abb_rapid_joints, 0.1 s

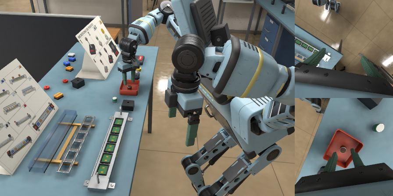R joints 13 126 14 121 -64 66 -77, 421 -369 921, 1 0 -100, 92 38 1, 42. L joints 16 136 41 90 -45 103 -151, 440 345 1175, 0 0 -100, 0 100 0, 110. Torso joints 325. Base. Camera 679 820 1604, -25 -80 -55, -96 28 1
T_ROB_R: MoveAbsJ [13.4,125.9,14.2,120.8,-63.6,66.1,-76.6], vmax, fine, tool0;
T_ROB_R: g_MoveTo 41.7;
T_ROB_L: MoveAbsJ [15.9,135.9,41.1,90.1,-45.1,102.8,-150.9], vmax, fine, tool0;
T_ROB_L: g_MoveTo 110.0;
Set_torso [325.4];
Set_base [0.0,0.0,0.0];

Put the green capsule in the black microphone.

T_ROB_R: MoveAbsJ [10.1,130.2,19.2,117.5,-59.4,66.9,-76.6], vmax, fine, tool0;
T_ROB_R: g_MoveTo 42.3;
T_ROB_L: MoveAbsJ [15.7,135.9,41.1,89.9,-45.1,102.7,-151.0], vmax, fine, tool0;
